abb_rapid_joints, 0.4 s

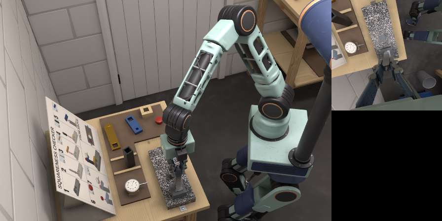R joints 16 27 70 112 -29 62 130, 349 273 181, 0 0 -100, -89 -45 0, 19. Torso joints 369. Base. Camera 242 964 1295, 13 -64 -75, -99 -16 -3
MoveAbsJ [16.2,26.6,70.3,111.9,-28.8,61.7,129.7], vmax, fine, tool0;
g_MoveTo 19.3;
Set_torso [369.2];
Set_base [0.0,0.0,0.0];

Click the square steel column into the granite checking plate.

MoveAbsJ [16.0,26.7,70.1,111.8,-28.8,61.7,129.8], vmax, fine, tool0;
g_MoveTo 35.6;
Set_base [-0.1,0.0,0.0];
